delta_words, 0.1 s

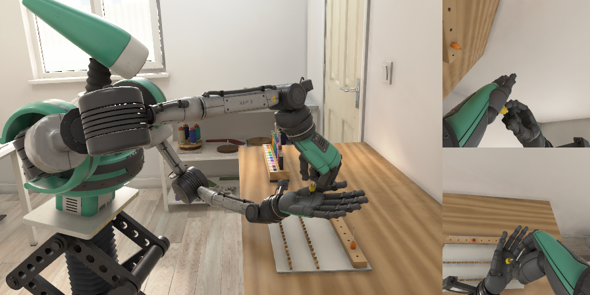R 190 321 815, -12 87 47, 88 31 -36, 12, tips 15 28 124, 15 66 126, 6 44 74, -10 40 66, -22 39 60. L 201 304 810, 13 -89 -43, -87 -31 38, 30, tips 55 -104 74, 27 -144 96, 5 -153 102, -18 -144 98, -40 -122 85. Base. Camera 522, -1 28 96, 100 5 0

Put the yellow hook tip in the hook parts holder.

R down 4 away 1 close 1t500500500i500500500m500500500r500500500l500500500 L right 0 close 1t501500500i500500501m500501501r500500500l500500501 B500500500
